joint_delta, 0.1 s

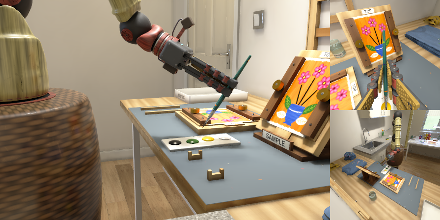R joints -13 -28 83 97 -99 49 -33, 518 -97 164, 58 -63 -52, -74 -68 0, 8. Torso joints 251. Base. Camera -35 -666 270, 53 82 -21, 84 -54 -1

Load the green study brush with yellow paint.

R500494507496502499496492 B500500500
